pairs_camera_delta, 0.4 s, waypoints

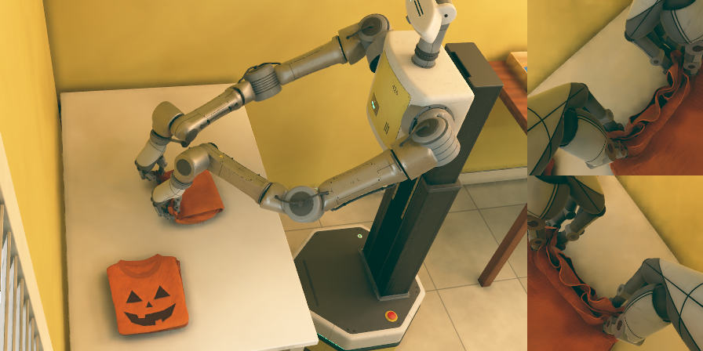R -340 8 2070, 10 55 83, -77 57 -29, 1, tips 16 38 135, 26 55 136, 2 55 136, -11 48 130. L -281 107 1986, 15 64 75, 98 -22 -1, 1, tips 16 -37 135, 26 -53 135, 10 -57 138, -11 -52 132. Base. Camera 2365, 12 -68 -72

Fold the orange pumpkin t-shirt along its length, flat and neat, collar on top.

R: position x=-9 y=+10 z=+5 rotation rx=+0.5 ry=+0.0 rz=+0.1 grip=-1 thumb thumb_x=+6 thumb_y=+40 thumb_z=-20 index index_x=-7 index_y=-23 index_z=-12 middle middle_x=+4 middle_y=-14 middle_z=-8 ring ring_x=+0 ring_y=+3 ring_z=+1 | L: position x=-9 y=+10 z=+5 rotation rx=+0.0 ry=+0.4 rz=-0.4 grip=-1 thumb thumb_x=+6 thumb_y=-43 thumb_z=-21 index index_x=-7 index_y=+22 index_z=-11 middle middle_x=-5 middle_y=+17 middle_z=-9 ring ring_x=+0 ring_y=+0 ring_z=+0 | base forward=+0 left=+0 turn_left=+0.0
